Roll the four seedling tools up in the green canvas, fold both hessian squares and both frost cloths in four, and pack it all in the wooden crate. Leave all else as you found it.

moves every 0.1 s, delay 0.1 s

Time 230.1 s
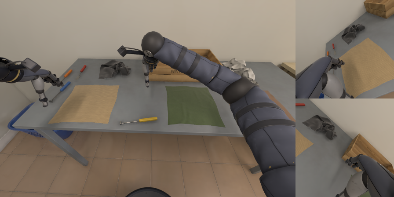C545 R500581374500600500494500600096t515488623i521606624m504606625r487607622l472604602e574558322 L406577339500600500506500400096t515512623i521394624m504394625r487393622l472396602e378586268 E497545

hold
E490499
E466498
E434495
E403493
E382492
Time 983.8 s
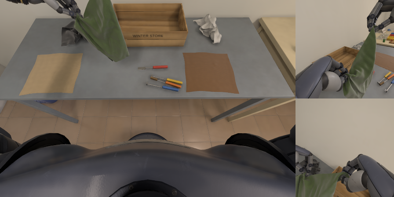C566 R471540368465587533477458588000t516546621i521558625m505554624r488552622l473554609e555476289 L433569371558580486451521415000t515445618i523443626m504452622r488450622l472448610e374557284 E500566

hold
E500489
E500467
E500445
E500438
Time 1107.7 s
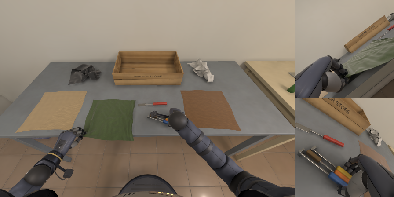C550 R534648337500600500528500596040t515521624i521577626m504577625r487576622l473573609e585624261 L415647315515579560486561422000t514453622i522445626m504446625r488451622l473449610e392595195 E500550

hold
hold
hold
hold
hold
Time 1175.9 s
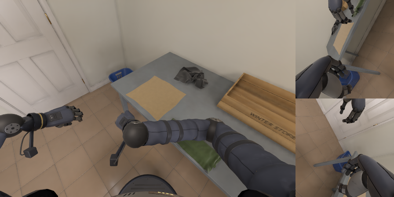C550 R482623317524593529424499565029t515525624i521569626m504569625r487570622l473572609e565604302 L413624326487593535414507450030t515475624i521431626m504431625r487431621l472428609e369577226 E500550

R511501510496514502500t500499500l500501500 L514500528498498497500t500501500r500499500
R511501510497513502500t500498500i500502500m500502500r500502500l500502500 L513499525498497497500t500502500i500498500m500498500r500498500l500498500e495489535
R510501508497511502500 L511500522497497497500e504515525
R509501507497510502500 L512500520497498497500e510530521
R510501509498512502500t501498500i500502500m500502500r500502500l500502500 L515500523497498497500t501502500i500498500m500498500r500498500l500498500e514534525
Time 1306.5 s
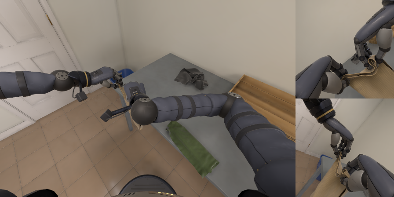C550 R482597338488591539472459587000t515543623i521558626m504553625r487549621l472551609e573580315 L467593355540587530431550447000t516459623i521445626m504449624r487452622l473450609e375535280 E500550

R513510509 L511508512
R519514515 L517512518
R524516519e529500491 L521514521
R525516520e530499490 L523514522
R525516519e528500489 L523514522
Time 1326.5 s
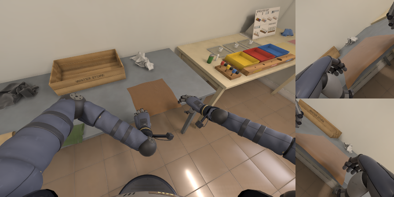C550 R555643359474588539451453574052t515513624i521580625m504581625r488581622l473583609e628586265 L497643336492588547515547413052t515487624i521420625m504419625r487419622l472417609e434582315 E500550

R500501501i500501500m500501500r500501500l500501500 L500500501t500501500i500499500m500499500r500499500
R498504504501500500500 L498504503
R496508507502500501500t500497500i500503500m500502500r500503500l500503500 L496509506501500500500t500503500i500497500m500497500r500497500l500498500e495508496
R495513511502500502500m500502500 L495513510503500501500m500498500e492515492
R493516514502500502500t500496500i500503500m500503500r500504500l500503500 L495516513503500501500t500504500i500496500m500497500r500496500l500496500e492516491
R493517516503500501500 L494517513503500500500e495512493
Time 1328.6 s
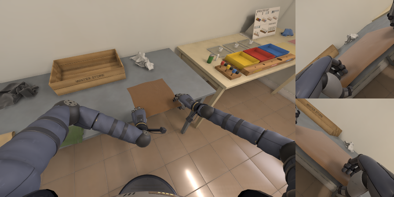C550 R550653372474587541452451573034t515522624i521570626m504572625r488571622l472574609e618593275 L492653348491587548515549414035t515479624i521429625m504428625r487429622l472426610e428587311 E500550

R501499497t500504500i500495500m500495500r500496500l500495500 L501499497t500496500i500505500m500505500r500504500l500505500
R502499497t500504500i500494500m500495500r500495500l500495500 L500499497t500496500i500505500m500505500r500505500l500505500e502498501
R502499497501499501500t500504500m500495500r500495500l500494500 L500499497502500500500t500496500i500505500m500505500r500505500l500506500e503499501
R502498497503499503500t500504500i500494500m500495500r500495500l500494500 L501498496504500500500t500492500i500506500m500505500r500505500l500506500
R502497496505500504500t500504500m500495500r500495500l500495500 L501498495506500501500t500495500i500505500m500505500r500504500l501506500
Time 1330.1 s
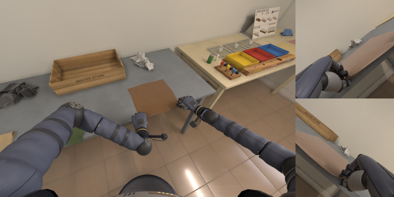C550 R552651369467581549455441567000t515537626i522551626m503552627r488548622l472549610e618599267 L493651344490581558514559420000t515461626i522447626m503450627r487452622l472451609e431589311 E500550

Rt502524490i498486494m501491495 Lt502480492i498514495m501507496
Ri498486494 Lt503476490i498516494m501508496
hold
hold
Rm500493497
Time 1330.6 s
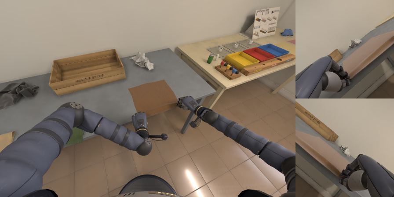C550 R552651369467581549455441567000t515540625i520551626m504550626r488547622l472549610e618599267 L493651344490581558514559420000t514461625i520448626m504450626r487453622l472451609e431589311 E500550

hold
R500497502500501500500 L499498501
R499491504499501500500 L499492503
R498483506499501499500 L498484506499501500500e494487506
R497475507498502499500 L498475508498501500500e491480508
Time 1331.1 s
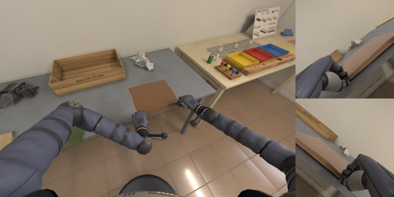C550 R552647371469582549455442568000t514541624i519552626m503549625r488547622l472549610e619597268 L492647345491581557513558420000t514461625i520448626m504451626r487453622l472451609e430586312 E500550

R496469508498503499500 L496469510497501500500e488476508
R495465509499503499500 L495466512497502499500e483473507
R493463510499502499500 L493463514498502499500e480473505
R492460511498502499500 L491460516498503500500e478468504
R491457511498503499500 L489458518497504500500e477464502
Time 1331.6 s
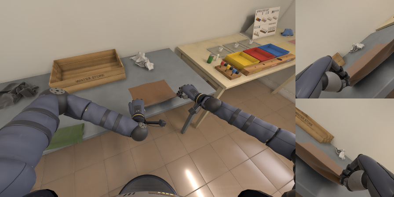C550 R549630375472583548458445572000t514541624i519552626m503549625r488547622l472549610e622590273 L490630351493584554511554417000t514461625i520448626m504451626r487453622l472451609e423575315 E500550

R491456511499503499500e502478517 L489456520497505500500
R492456508499503500500e502479515 L489456520497505500500
R494457505499504500500e501482512 L488457521498506499500
R494458500500505500500 L487457521499507499500
R492457494501507500500 L485456520499509500500
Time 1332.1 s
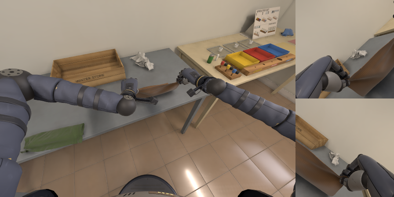C550 R545604379477585548463447576000t515541624i519552626m503549625r488547622l472549610e623577282 L483604364499587550501550414000t514461625i520448626m504451626r487453622l472451609e405552312 E500550

R489457488501509500500 L483457519499511500500e467471479
R486457484502510501500 L481458519500512500500e470473477
R483462481502511501500 L481461520501513500500e470478475
R481469478502512500500 L481468520501514500500e475482476
R479478477503511500500 L482478519500514500500
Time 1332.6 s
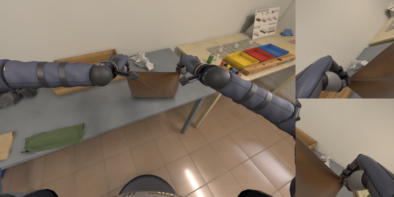C550 R537582370486583554479444580000t515541624i519552626m503549625r488547622l472549610e619577288 L473582375511587549480550416000t514461625i520449626m504451626r487453622l472451609e389538300 E500550

R478488477503510501500 L485488517500514499500
R476495477503508500500e476510520 L487494516500513499500
R474498476502507500500e472511521 L488497515500513500500
R472498474502507500500e466512523 L488498514500513500500
R469499473503507500500e460512524 L489498513500513500500
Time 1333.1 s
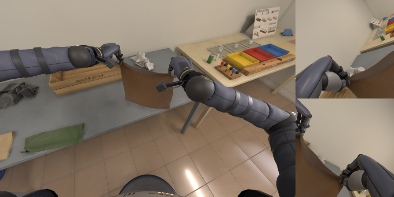C550 R524578357494579560493439579000t515541624i519552626m503549625r488547622l472549610e605583299 L466578383523587544459550423000t514461625i520449626m504451626r487453622l472451609e384534293 E500550

R468499473503506500500e457510523 L491498511500513500500
R470500474502505500500 L494499510500512499500
R475500478501504499500 L495499508500509499500
R481500484501502499500 L497498506500506500500
R488500490501501500500 L498498503500504500500
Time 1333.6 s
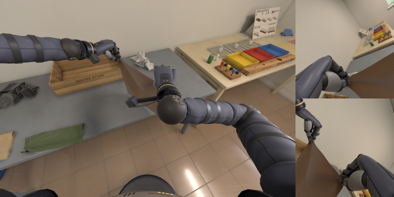C550 R510577345499577564499436577000t515541624i519552626m503549625r488547622l472549610e586587308 L463578388531587539446550432000t514461625i520449626m504451626r487453622l472451609e390521294 E500550

hold
R499501499 L499500500
L500501500
hold
hold
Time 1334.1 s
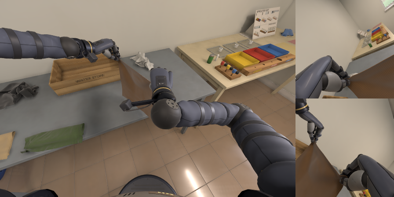C550 R508578343500577564500436577000t515541624i519552626m503549625r488547622l472549610e582588309 L463578389532587538445550433000t514461625i520449626m504451626r487453622l472451609e393516294 E500550

hold
hold
hold
hold
hold
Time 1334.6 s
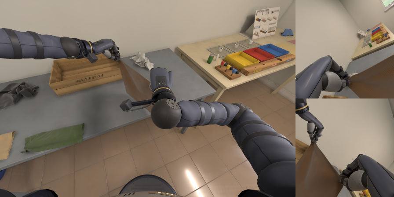C550 R508578343500577564500436577000t515541624i519552626m503549625r488547622l472549610e582588309 L463578389532587538445550433000t514461625i520449626m504451626r487453622l472451609e393516294 E500550

hold
hold
hold
hold
hold
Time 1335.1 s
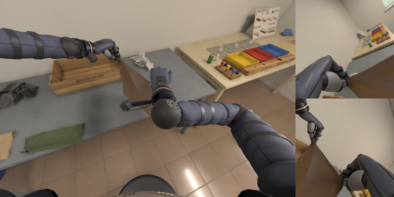C550 R508578343500577564500436577000t515541624i519552626m503549625r488547622l472549610e582588309 L463578389532587538445550433000t514461625i520449626m504451626r487453622l472451609e393516294 E500550

hold
hold
hold
hold
hold
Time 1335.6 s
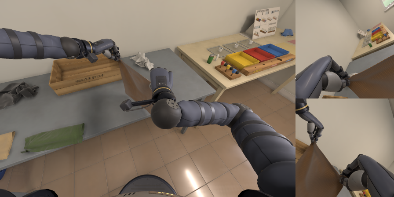C550 R508578343500577564500436577000t515541624i519552626m503549625r488547622l472549610e582588309 L463578389532587538445550433000t514461625i520449626m504451626r487453622l472451609e393516294 E500550

hold
hold
hold
hold
hold
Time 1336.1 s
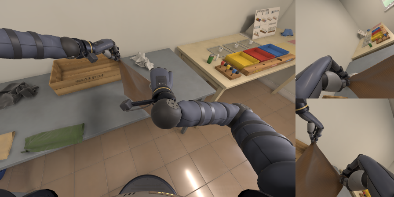C550 R508578343500577564500436577000t515541624i519552626m503549625r488547622l472549610e582588309 L463578389532587538445550433000t514461625i520449626m504451626r487453622l472451609e393516294 E500550

hold
hold
hold
hold
hold
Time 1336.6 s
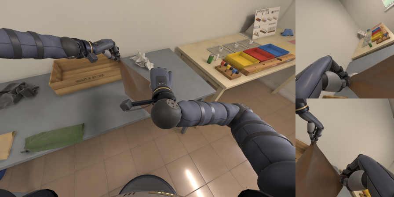C550 R508578343500577564500436577000t515541624i519552626m503549625r488547622l472549610e582588309 L463578389532587538445550433000t514461625i520449626m504451626r487453622l472451609e393516294 E500550

hold
hold
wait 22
L499499500 B501500499
B510500498
L500500500 B524500495
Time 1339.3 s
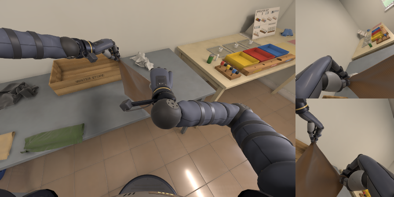C550 R508578343500576564500436576000t515541624i519552626m503549625r488547622l472549610e582588309 L463577389532587538445550434000t514461625i520449626m504451626r487453622l472451609e393516294 E500550

R500501504 B538500492
B548500490
B550499490
B544499490
B532500494
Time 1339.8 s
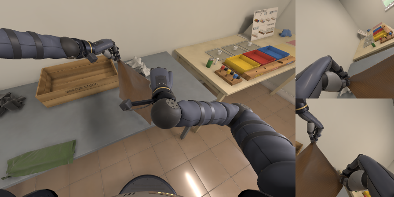C550 R508578343500577564500436577000t515541624i519552626m503549625r488547622l472549610e582588307 L463579388532587538445550433000t514461625i520449626m504451626r487453622l472451609e394516293 E500550

B517500499
B506500494
L499496495501500500500 B504500481
B508500464
R503502503 L504502503 B513499450
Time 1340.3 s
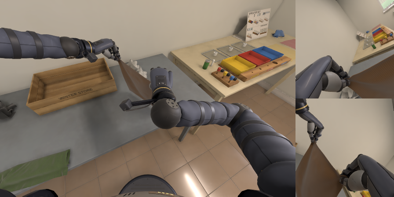C550 R508577344500576565500435576000t515541624i519552626m503549625r488547622l472549610e581588311 L463577389533586539445551434000t514461625i520449626m504451626r487453622l472451609e393516294 E500550

L504504505 B516499440
R503501502 B517499435
B517499435
L501497497 B516499440
B514499449
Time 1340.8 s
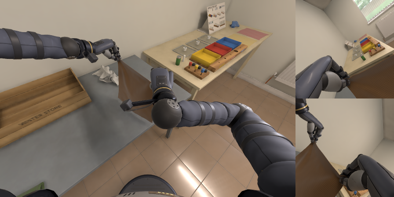C550 R508578343499577564500436577000t516541624i519552626m503549625r488547622l472549610e580588310 L463578389532587538444550434000t514461625i520449626m504451626r487453622l472451609e392516291 E500550

B510499461
L498500500 B506500477
R498499498
R497498497 L496498497
L497499498
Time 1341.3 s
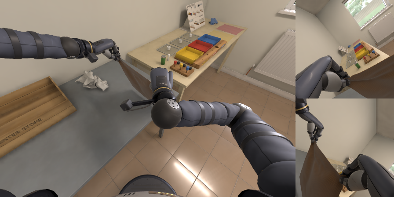C550 R508578343499577564500436577000t516541624i519553626m503548625r488547622l472549610e581588309 L463578389532587538444550434000t514461625i520449626m504451626r487453622l472451609e393516294 E500550

hold
R501501501
hold
hold
hold
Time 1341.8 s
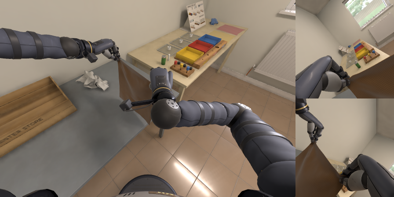C550 R508578343500577564500436577000t516541624i519553626m503548625r488547622l472549610e581588309 L463578389532587538444550434000t514461625i520449626m504451626r487453622l472451609e393516294 E500550

hold
L500500500
hold
hold
hold
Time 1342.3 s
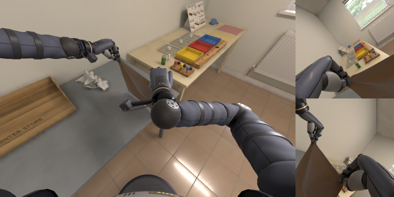C550 R508578343500577564500436577000t516541624i519553626m503548625r488547622l472549610e581588309 L462578389532587538445550434000t514461625i520449626m504451626r487453622l472451609e393516294 E500550

hold
hold
hold
hold
hold
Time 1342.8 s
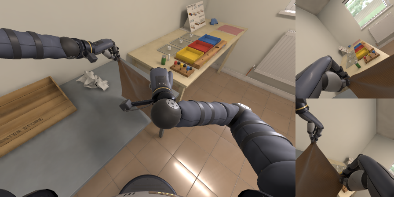C550 R508578343500577564500436577000t516541624i519553626m503548625r488547622l472549610e581588309 L462578389532587538445550434000t514461625i520449626m504451626r487453622l472451609e393516294 E500550

hold
hold
hold
hold
hold
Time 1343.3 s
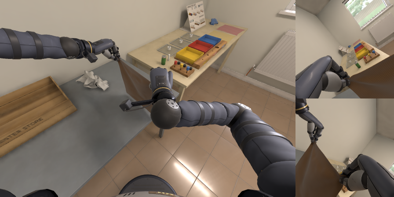C550 R508578343500577564500436577000t516541624i519553626m503548625r488547622l472549610e581588309 L462578389532587538445550434000t514461625i520449626m504451626r487453622l472451609e393516294 E500550

hold
hold
hold
hold
hold
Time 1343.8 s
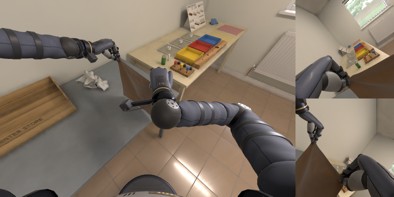C550 R508578343500577564500436577000t516541624i519553626m503548625r488547622l472549610e581588309 L462578389532587538445550434000t514461625i520449626m504451626r487453622l472451609e393516294 E500550

hold
hold
hold
hold
hold
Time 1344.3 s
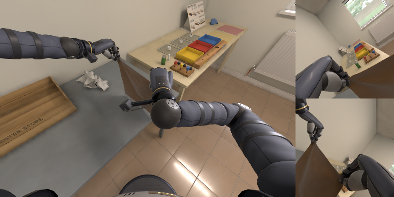C550 R508578343500577564500436577000t516541624i519553626m503548625r488547622l472549610e581588309 L463578389532587538445550434000t514461625i520449626m504451626r487453622l472451609e393516294 E500550

hold
hold
hold
hold
hold
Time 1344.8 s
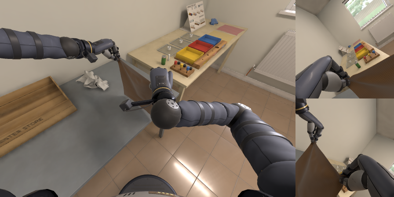C550 R508578343500577564500436577000t516541624i519553626m503548625r488547622l472549610e581588309 L463578389532587538445550434000t514461625i520449626m504451626r487453622l472451609e393516294 E500550

hold
hold
hold
hold
hold
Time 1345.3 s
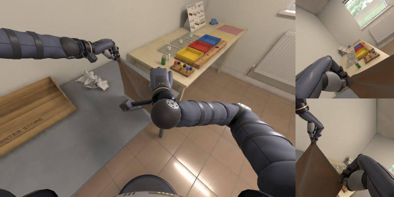C550 R508578343500577564500436577000t516541624i519553626m503548625r488547622l472549610e581588309 L463578389532587538445550434000t514461625i520449626m504451626r487453622l472451609e393516294 E500550

hold
hold
hold
hold
hold
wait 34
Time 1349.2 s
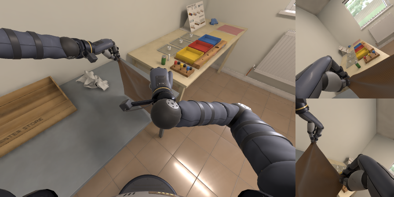C550 R508578343500577564500436577000t516541624i519553626m503548625r488547622l472549610e581588309 L463578389532587538445550434000t514461625i520449626m504451626r487453622l472451609e393516294 E500550

hold
hold
hold
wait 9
R502503501 L502503501
R505507502 L505507502
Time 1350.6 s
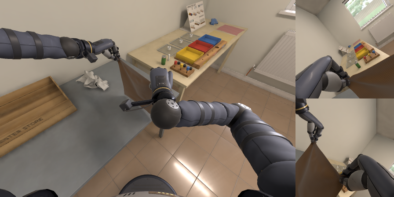C550 R508578343500577564500436577000t516541624i519553626m503548625r488547622l472549610e582588309 L463578389532587538445550434000t514461625i520449626m504451626r487453622l472451609e393517295 E500550

R508511505 L508511505
R510512508 L510512508
R513512512 L513512511
R515512514 L515511514
R516512515 L515512516
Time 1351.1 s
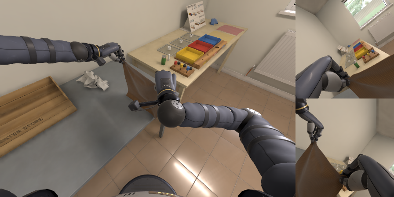C550 R514585349500577564500436577000t516542624i519553626m503548625r488547622l472549610e591590303 L469585394532587538444550434000t514461625i520449626m504451626r487453622l472451609e396524301 E500550

R516513515 L516513516
R516514515e520497489 L515514515
R515515515e519497489 L514516515
R515516515e515499488 L514517515
R515518515499500500500e515500488 L515517515
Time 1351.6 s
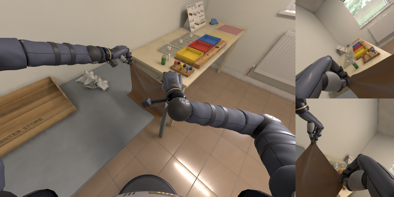C550 R523593357500577564500436577000t516542624i519553626m503548625r488547622l472549610e602590297 L477593402532587538444550433000t514460625i520449626m504451626r487453622l472451609e405532310 E500550

R515519515e514499489 L515518516
R515519515 L515519516
R515520515 L515520516
R516521516499500500500 L515521516
R516522516 L515523516
